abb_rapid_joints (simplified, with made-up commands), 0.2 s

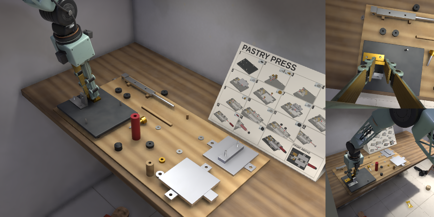R joints -8 53 85 -3 29 11, 988 127 81, 22 0 -98, -1 -100 -1, 29. Torso joints 153. Base. Camera 382 -864 844, 56 57 -60, 71 -70 0
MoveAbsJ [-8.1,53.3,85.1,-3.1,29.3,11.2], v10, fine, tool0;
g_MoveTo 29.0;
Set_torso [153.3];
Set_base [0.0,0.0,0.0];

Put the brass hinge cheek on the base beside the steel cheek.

MoveAbsJ [-8.1,53.4,85.1,-3.0,29.1,11.1], v10, fine, tool0;
g_MoveTo 0.1;
